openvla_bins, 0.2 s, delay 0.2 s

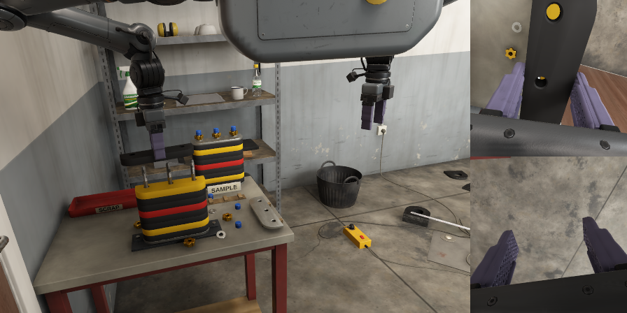R 423 -105 996, 5 93 36, 70 -29 65, 76. L -211 -15 889, 5 93 36, 35 32 -88, 53. Base. Camera 573, -5 -93 -36

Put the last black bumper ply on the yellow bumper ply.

128 128 128 128 128 128 206 130 130 129 128 129 129 117 128 128 128
